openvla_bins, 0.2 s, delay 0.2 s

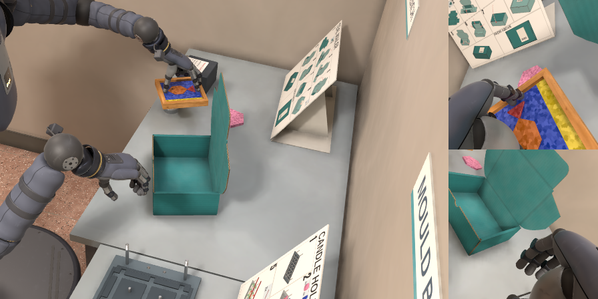R -225 91 1262, 3 71 70, 80 -44 41, 34, tips 15 22 124, 21 71 125, 4 71 126, -13 71 121, -27 74 109. L -140 -190 1743, -11 77 62, -95 10 -29, 87, tips 14 -4 127, 24 -106 124, 6 -106 125, -10 -41 66, -22 -39 60. Base. Camera 1838, 11 -78 -62

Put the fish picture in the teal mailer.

128 128 128 128 128 128 91 128 128 128 128 128 128 128 128 128 128 128 128 128 128 128 126 140 113 125 152 144 255 129 128 128 128 128 128 128 128 128 128 128 128 128 128 128 128 128 128
